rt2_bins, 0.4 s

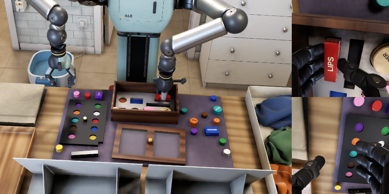R 413 -333 177, 1 1 -100, -17 98 1, 50, tips 0 -35 145, 23 33 146, 0 33 146, -23 33 146. L 351 116 51, -13 0 -99, 99 -2 -13, 17, tips 0 3 142, 23 -31 147, 0 -31 147, -23 -31 147. Base. Camera 1822 -46 1314, -76 4 -65, 1 100 6

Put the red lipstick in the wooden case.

0 128 128 128 128 128 128 154 128 128 128 128 128 128 128 128 128 128 128 128 128 129 128 128 128 128 252 128 128 128 128 128 128 128 128 128 128 128 128 128 128 128
